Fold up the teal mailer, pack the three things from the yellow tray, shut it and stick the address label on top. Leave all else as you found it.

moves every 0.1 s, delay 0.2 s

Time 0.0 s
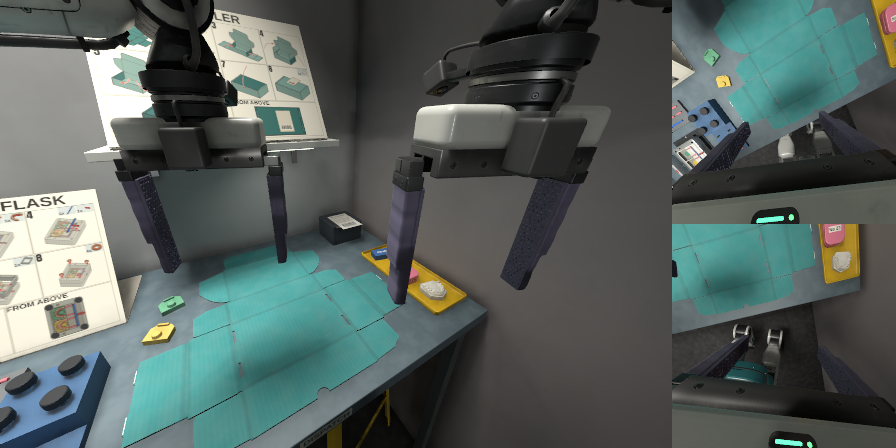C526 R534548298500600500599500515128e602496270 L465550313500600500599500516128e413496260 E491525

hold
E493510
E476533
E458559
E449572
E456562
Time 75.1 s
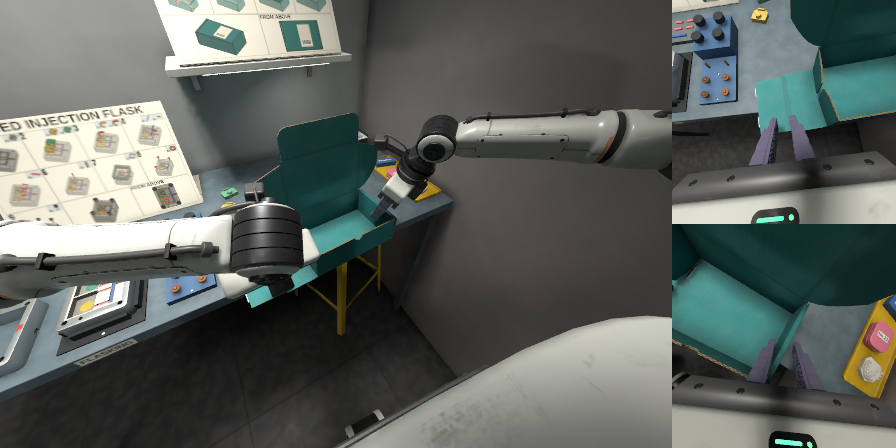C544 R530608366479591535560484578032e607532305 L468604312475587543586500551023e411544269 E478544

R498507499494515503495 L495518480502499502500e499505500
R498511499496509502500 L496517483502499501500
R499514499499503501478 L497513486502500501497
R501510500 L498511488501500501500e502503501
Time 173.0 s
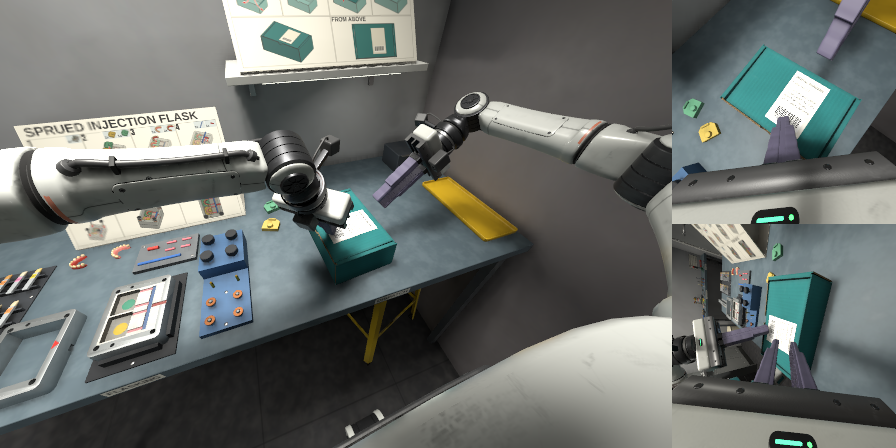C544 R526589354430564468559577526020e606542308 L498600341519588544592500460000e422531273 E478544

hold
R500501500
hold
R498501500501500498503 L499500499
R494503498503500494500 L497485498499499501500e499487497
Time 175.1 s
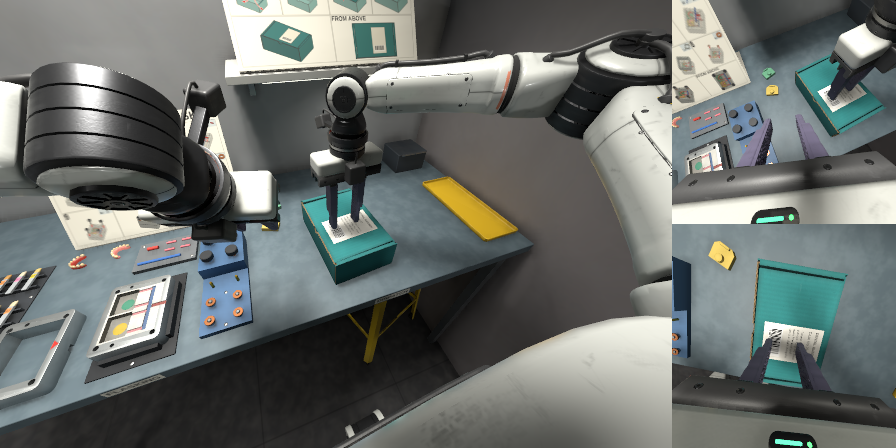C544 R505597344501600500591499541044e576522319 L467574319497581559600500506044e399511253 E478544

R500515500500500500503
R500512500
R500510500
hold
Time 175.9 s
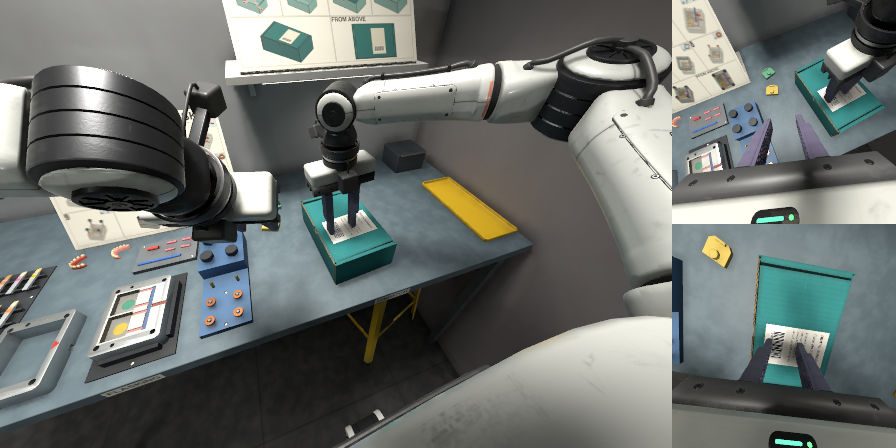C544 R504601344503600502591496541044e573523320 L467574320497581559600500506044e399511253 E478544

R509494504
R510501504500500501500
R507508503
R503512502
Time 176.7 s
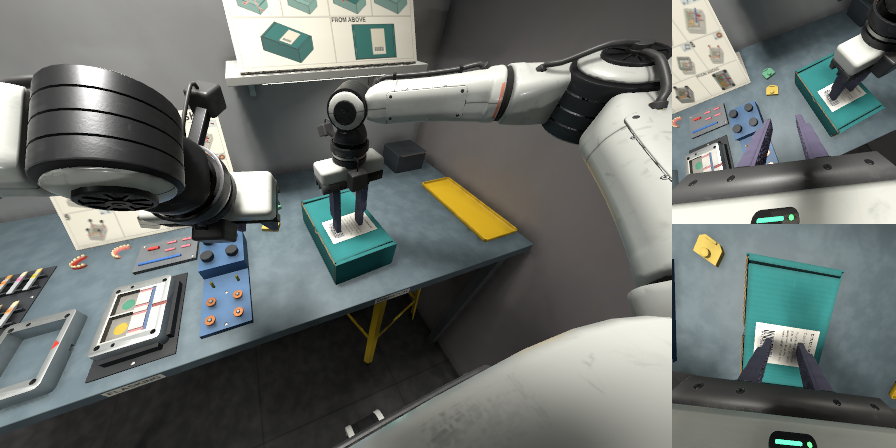C544 R508601346503600502591497541046e576524320 L467574320497581559600500506044e399511253 E478544

R503494501
R506491503
R509495504499500501500
R510501505
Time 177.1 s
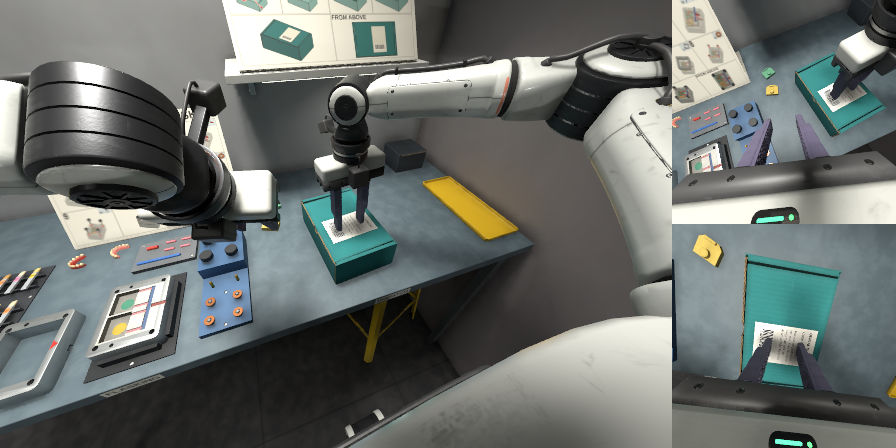C544 R509599346503600502591497541046e577522319 L467574319497581559600500506044e400511253 E478544

R508507504
R504511502
R501511500
R500509500
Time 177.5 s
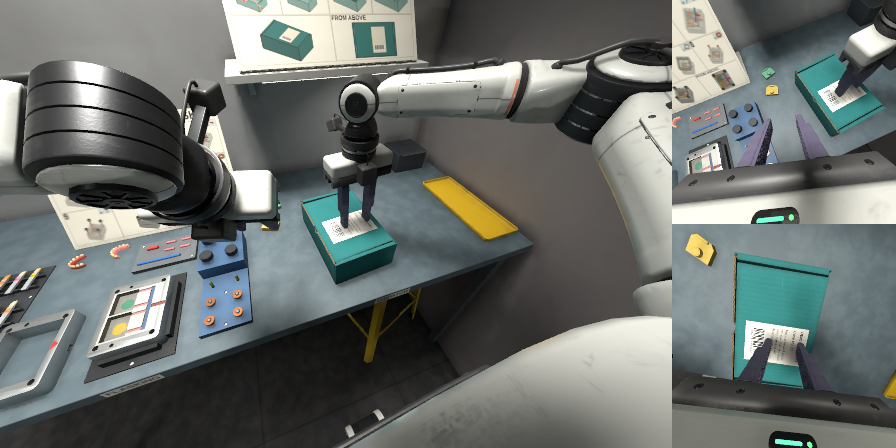C544 R513600347502600500591498541046e580523318 L467574320497581559600500506044e399511253 E478544

R500510500
hold
hold
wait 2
L500501503
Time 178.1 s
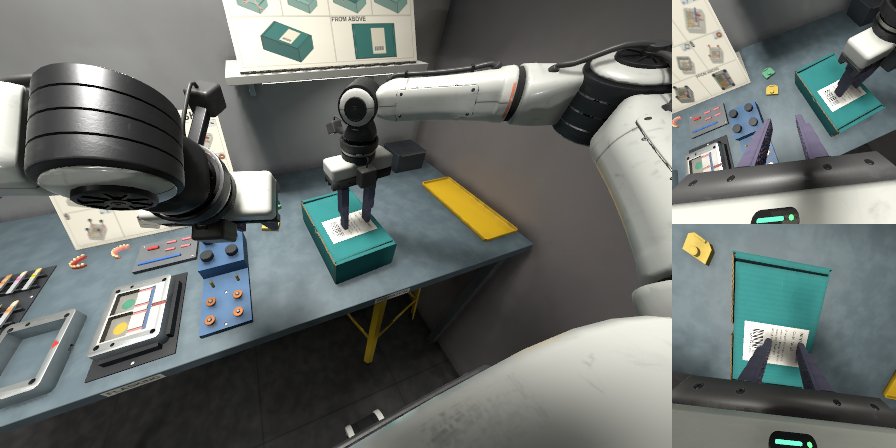C544 R513600348503600501591497541047e580524319 L467574320497581559600500506044e399511253 E478544

hold
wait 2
R501493500
R502476499499500501503e504489496
R507461496499500503500e514484491
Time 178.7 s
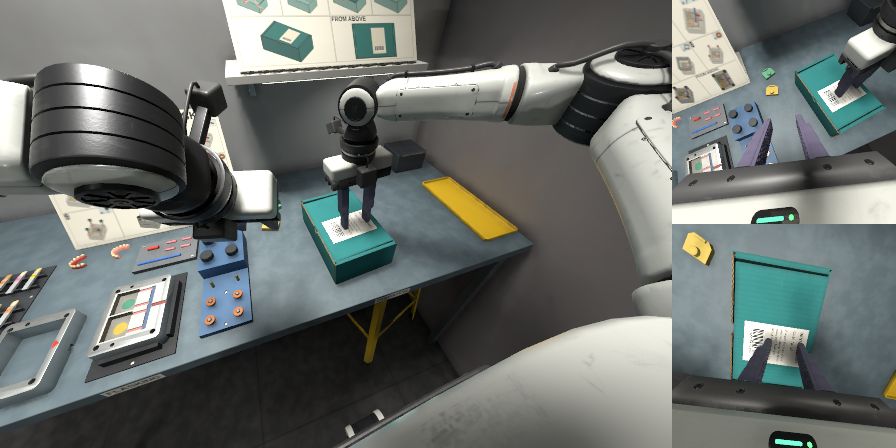C544 R513600348503600501591497541047e580524319 L467574320497581559600500506044e400511253 E478544

R514457490498500505507e523487488
R522462485497500506500e533493484 L500500500
R526467482497500507504
R527469481496500507500
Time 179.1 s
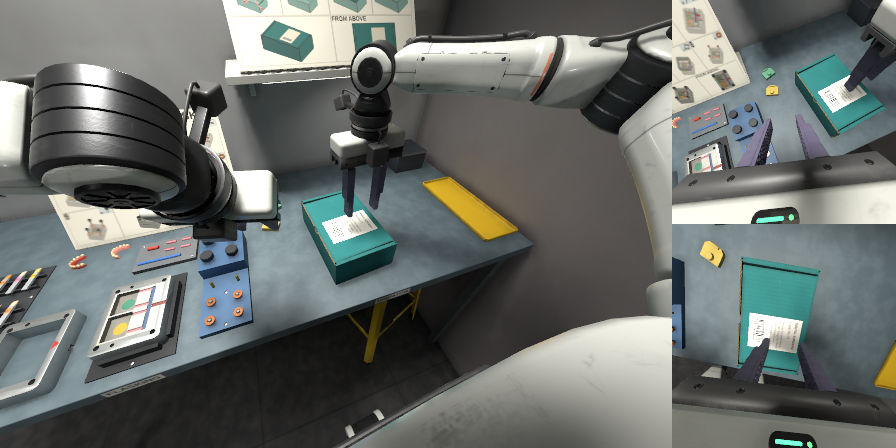C544 R516586345499600500591501541053e585519315 L467574320497581559600500506044e400511253 E478544

R526472482496500507503
R522477485497500506500
R516483489498500504500
R508491494
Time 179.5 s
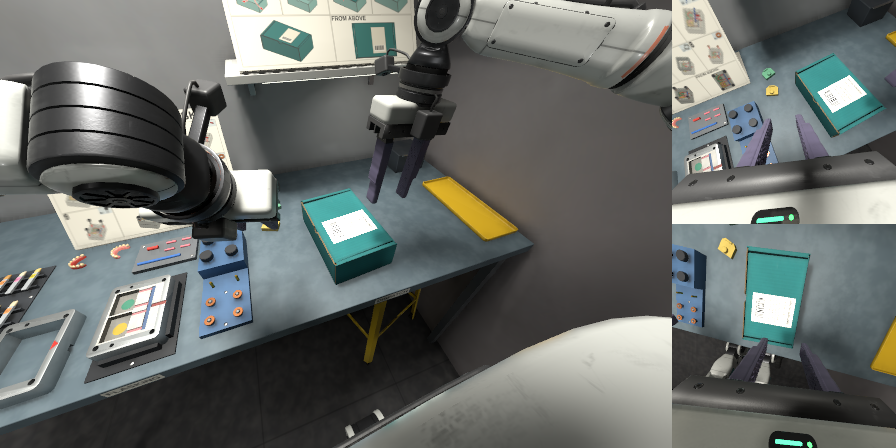C544 R528573338488599495590513541060e601520307 L467574320497581559600500506044e399511253 E478544

hold
hold
hold
hold
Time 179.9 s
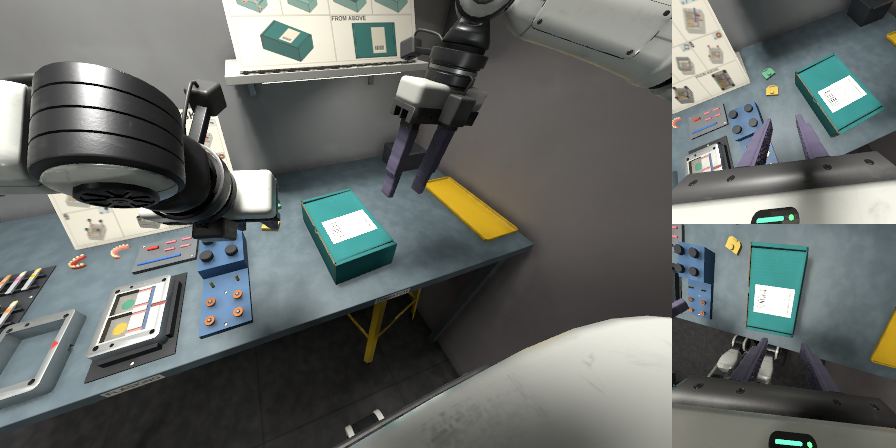C544 R532568334484598493590517540060e606521303 L467574320497581559600500506044e400511253 E478544

hold
hold
hold
hold
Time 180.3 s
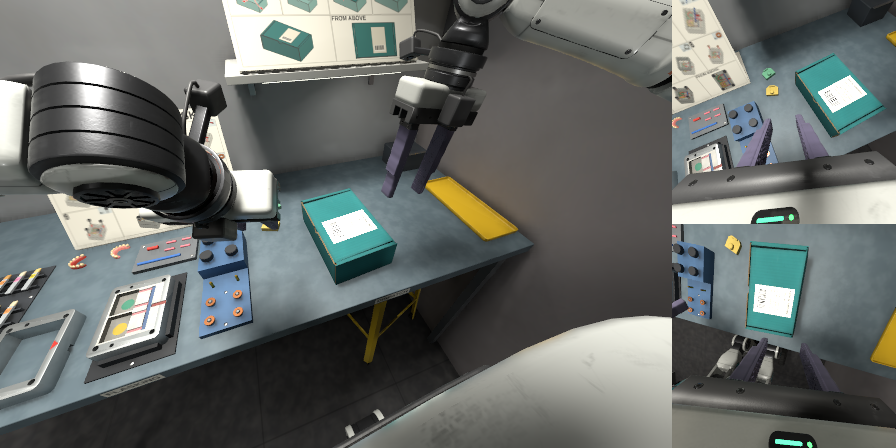C544 R532568334484599493590517540060e606521303 L467574320497581559600500506044e400511253 E478544

hold
hold
hold
hold
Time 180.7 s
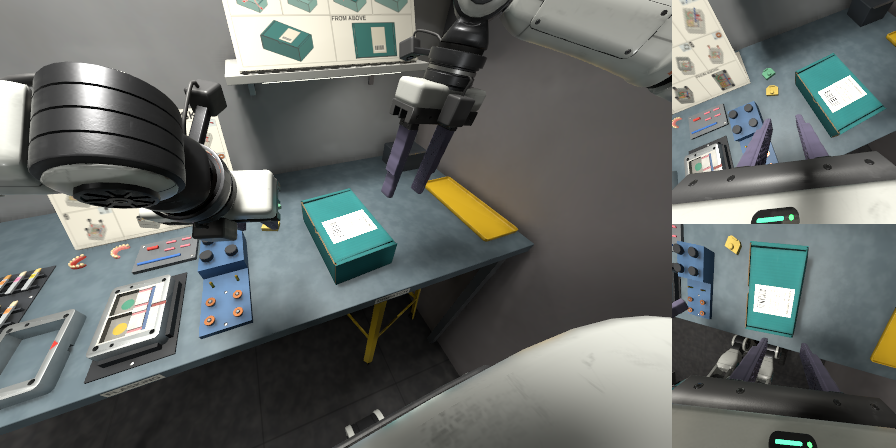C544 R532568334484599493590517540060e606521303 L467574320497581559600500506044e400511253 E478544

done
